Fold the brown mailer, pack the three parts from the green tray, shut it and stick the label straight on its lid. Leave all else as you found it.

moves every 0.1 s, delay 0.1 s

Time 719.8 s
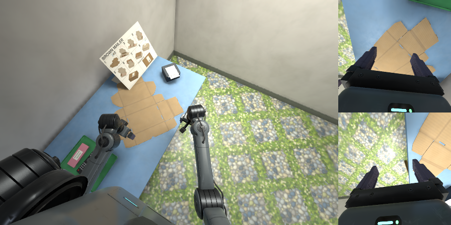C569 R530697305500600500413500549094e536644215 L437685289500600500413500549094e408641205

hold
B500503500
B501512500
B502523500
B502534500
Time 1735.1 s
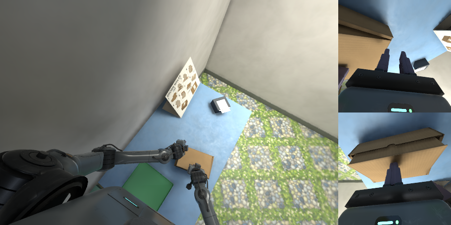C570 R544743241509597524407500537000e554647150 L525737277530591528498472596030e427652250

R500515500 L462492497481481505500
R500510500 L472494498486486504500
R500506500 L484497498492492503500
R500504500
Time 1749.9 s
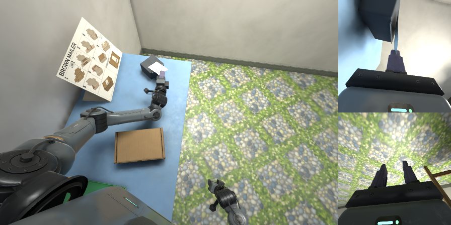C568 R570726222506598516407500536044e558633134 L491664385505514599500401514000e420631294

L511475489
L507483493
L503492497
hold
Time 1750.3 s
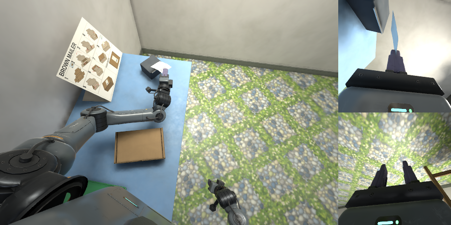C568 R570726222506598516407500536044e558633134 L495653380505514599500401514000e421631295

L500500500
hold
hold
R500498500 L500497500
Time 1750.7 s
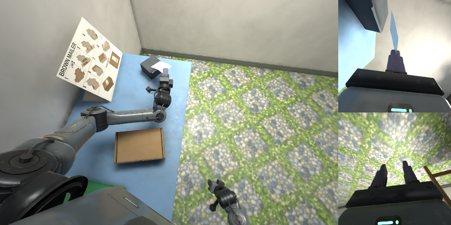C568 R563729219506598516407500537044e551635130 L490655377505514599500401514000e415633292

R500493500e500493500 L500493500e500492502
R500488500e500487500 L500488500e501486501
R500485500e500483501 L500484500e501482500
R500481500e500481500 L500481500e500481500
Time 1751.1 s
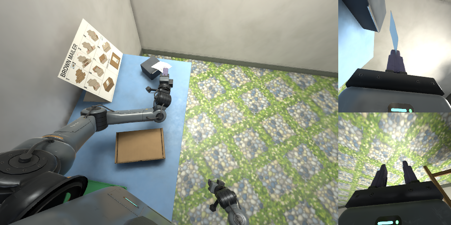C568 R563727219506598516407500537044e551634130 L490654377505514599500401514000e415632293

R500476500e500479499 L500477500e500479501
R500474500e499479499 L500475500e499479501
R500477500e499480499 L500477500e500479501
R500481500e500480500 L499480501e500480500
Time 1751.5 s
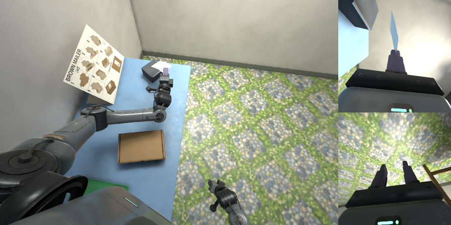C568 R568726220507598516408500538044e555634131 L498653380507514599501401514000e421632297

R500481500e500480500 L500480500e500480500
R500479500e500480500 L500479500e500480500
R500481500e500480500 L500481500e501480500
R500481500e500480500 L500481500e501480500
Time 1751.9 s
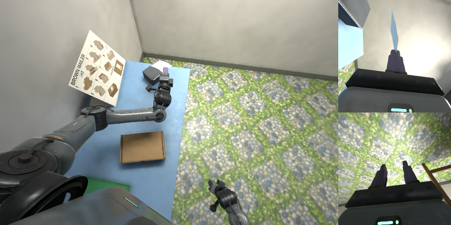C569 R569724220506598516407500537044e556632131 L496650379505514599500401514000e421629295

R500481500e500480500 L500481500e501480500
R500479500e500480500 L500479500e500480500
R500480500e500480500 L500480500e500480500
R500480500e500480500 L500480500e500480500
